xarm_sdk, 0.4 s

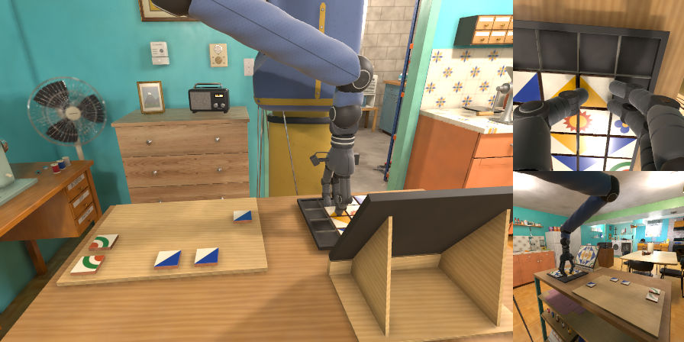R 505 110 894, 1 0 -100, -97 -25 -1, 28, tips 0 -26 177, 15 24 179, -15 24 179. Camera 1231 0 1296, -91 -15 -39, -16 99 -2
arm.set_servo_cartesian([504.7, 109.9, 893.6, -179.7, 0.1, -75.8])
arm.set_gripper_position(156)
arm.move_thumb(0.0, -26.3, 176.7)
arm.move_index(15.2, 24.3, 178.5)
arm.move_middle(-15.2, 24.1, 178.7)

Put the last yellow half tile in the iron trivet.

arm.set_servo_cartesian([505.1, 110.0, 892.4, -179.6, 0.1, -75.8])
arm.set_gripper_position(192)
arm.move_thumb(0.0, -30.3, 176.7)
arm.move_index(15.2, 28.4, 178.2)
arm.move_middle(-15.2, 28.2, 178.4)
